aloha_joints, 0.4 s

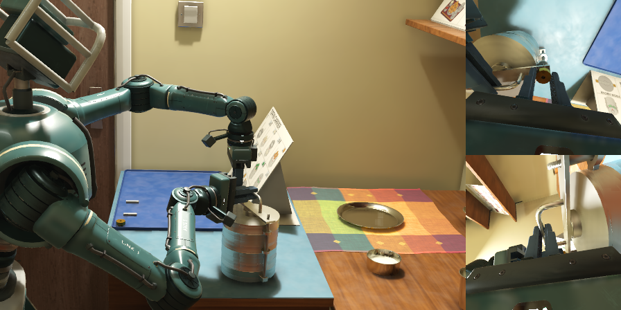R joints 50 5 -73 96 -26 -58 -17, 550 132 214, 91 40 -7, -7 -2 -100, 7. L joints 98 38 -96 82 96 -90 35, 536 214 198, 0 0 -100, 14 99 0, 26. Torso joints 375. Base. Camera 91 -1306 797, 26 92 -31, 97 -26 5
[1.710, 0.663, -1.676, 1.423, 1.682, -1.571, 0.618, 0.23, 0.872, 0.093, -1.280, 1.667, -0.455, -1.010, -0.302, 0.06, 0.375, 0.000, 0.000, 0.000]

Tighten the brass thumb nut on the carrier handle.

[1.692, 0.667, -1.647, 1.427, 1.664, -1.582, -0.351, 0.18, 0.873, 0.093, -1.281, 1.666, -0.449, -1.012, -0.305, 0.00, 0.374, 0.000, 0.000, 0.000]
